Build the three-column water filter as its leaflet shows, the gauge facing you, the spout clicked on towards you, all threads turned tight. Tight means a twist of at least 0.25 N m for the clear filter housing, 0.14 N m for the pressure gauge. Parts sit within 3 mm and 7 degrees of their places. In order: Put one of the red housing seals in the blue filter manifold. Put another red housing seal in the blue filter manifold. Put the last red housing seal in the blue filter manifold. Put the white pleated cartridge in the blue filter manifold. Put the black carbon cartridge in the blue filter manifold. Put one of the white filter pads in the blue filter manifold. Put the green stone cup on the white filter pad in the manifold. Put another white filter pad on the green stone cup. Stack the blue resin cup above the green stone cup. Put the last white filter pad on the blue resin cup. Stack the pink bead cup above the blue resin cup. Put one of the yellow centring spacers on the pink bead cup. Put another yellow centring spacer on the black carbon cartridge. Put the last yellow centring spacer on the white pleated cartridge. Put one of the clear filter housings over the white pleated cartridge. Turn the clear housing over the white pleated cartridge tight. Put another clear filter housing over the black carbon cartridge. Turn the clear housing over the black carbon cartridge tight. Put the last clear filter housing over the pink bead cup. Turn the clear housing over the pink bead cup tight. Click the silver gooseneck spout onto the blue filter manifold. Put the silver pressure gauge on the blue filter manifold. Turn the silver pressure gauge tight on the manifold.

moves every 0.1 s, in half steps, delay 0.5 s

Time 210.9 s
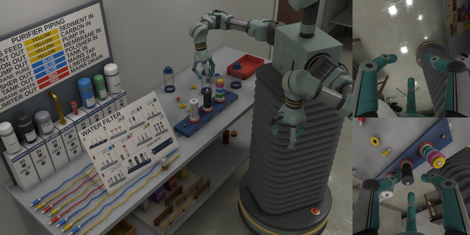C537 R524751670514597482592481466049t500467646i529516646m472516647e543705745 L588723510499600500417499555069t500543647i537479647m463479647e652689493

R436536603513510509500i502501501
R451538611515510511500
R467542618515510511500
R485546618513510511500
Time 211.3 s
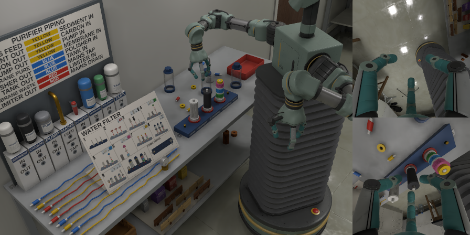C537 R515754678512598484592483464044t500469646i526515645m475515646e545706747 L588723510499600500417499555069t500543647i537479647m463479647e652689494

R499554617513510509500
R511564609511508507500
R520576599511506505500
R522586578506504503500
